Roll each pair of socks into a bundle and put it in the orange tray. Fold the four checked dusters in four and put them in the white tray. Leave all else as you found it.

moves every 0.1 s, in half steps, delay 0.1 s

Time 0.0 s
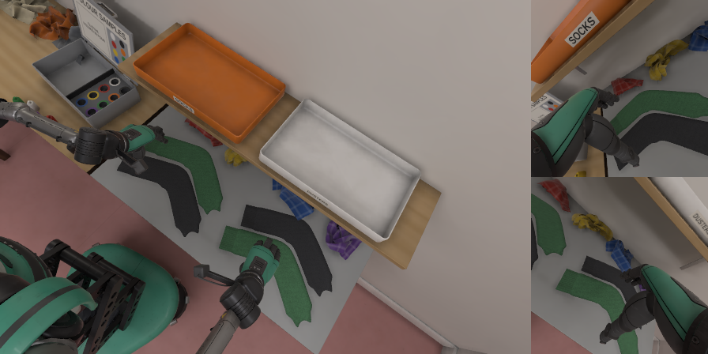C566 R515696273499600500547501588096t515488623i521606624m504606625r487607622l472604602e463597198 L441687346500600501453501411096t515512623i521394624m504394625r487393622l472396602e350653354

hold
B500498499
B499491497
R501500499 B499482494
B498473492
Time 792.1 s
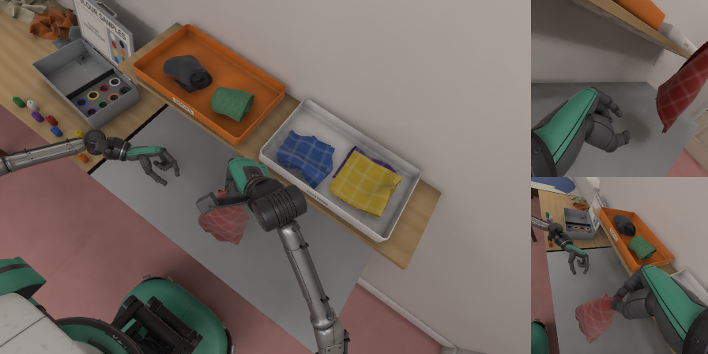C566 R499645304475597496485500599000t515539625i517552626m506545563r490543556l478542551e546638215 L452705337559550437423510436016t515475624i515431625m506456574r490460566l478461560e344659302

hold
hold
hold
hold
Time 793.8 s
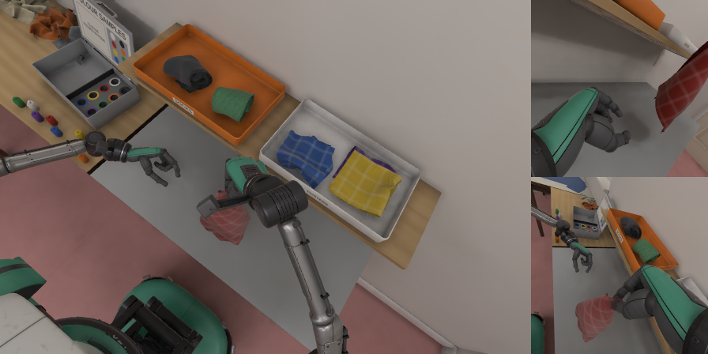C566 R498645304480598494473501596000t515539625i517552626m506545563r490543556l478542551e545638216 L453705336560550437424510435016t515475624i515431625m506456574r490460566l478461560e343659302

R499498498501466484500 L507502493
R496500498503468486500e491490511 L507502493498498501500
R496500498503468486500 L509502492498498501500
R499498498504466485500 L509500492500496500500
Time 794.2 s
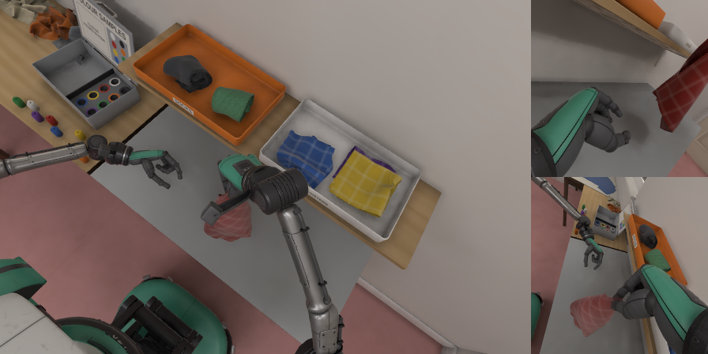C566 R499645304492599492452503588000t515539625i517552626m506545563r490543556l478542551e543637220 L454705335561549438426510434016t515475624i515431625m506456574r490460566l478461560e343659302

R499498498505466487500 L507500493500496500500
R498500497506468488500 L507500493499496498500
R499500496508468487500 L509502492
R499500496508466487500 L510502493500498500500
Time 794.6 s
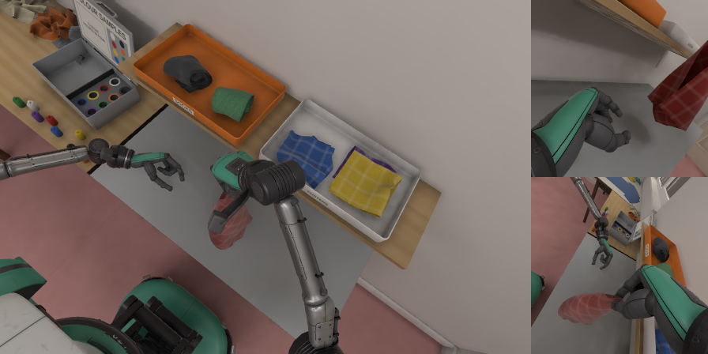C566 R499645304504600495432506573000t514539625i517552626m506545563r490543556l478542551e541636223 L456706333563549439427509432016t515475624i515431625m506456574r490460566l478461560e343659301

R499500496509466489500 L507500493500498500500
R498500497509466489500 L507500493500496500500
R498500494508466487500 L507502493
R498500494508468490500 L507502493500498500500
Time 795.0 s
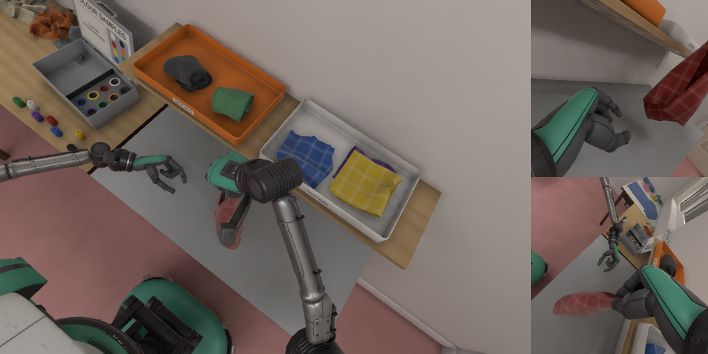C566 R499645303513599504417509555000t514539625i517552626m506545563r490543556l478542551e540637224 L458706332564549440429509431016t515475624i515431625m506456574r490460566l478461560e343659301

R499500496510468493500 L509502492499498498500
R501500497512466492500e502500496 L509502492499496498500
R502498496513466494500 L507502493
R501498494513466494500 L507500493500498500500
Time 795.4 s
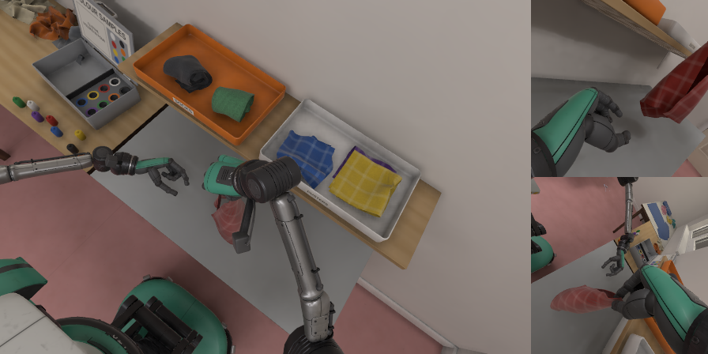C566 R499645303518597517405513530000t514539625i517552626m506545563r490543556l478542551e540638225 L460707330566548442430509429016t515475624i515431625m506456574r490460566l478461560e343660301

R501500494513466494500 L509500492500498500500
R501500494513468494500 L507500493500496500500
R501502494513468494500 L507502493
R501500494512466496500 L507502493500498500500
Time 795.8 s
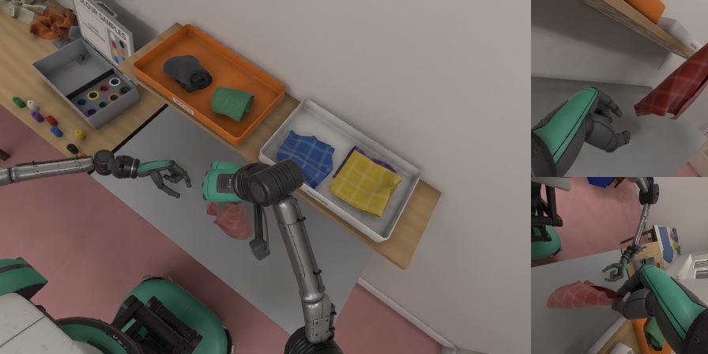C566 R499645302517594529402515509000t514539625i517552626m506545563r490543556l478542551e540639224 L461707329567548443432509428016t515475624i515431625m506456574r490460566l478461560e343660301

R502500496512466496500 L509500492499498498500
R503500498513466498500 L507500493499496498500
R502500496514466500500 L508502494
R504502495513466501500 L507502493500498500500
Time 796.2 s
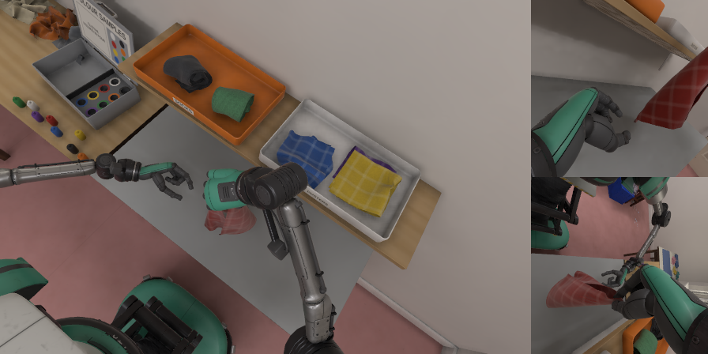C566 R499645302511590542403519486000t514539625i517552626m506545563r490543556l478542551e541642224 L463707327568547444433509426016t515475624i515431625m506456574r490460566l478461560e343661301

R504502495513468501500 L507502493500498500500
R505500497513468501500e503506498 L507502493500496500500e499512496
R503500498513468501500 L507500493
R503500498512472499500 L505500494500498500500
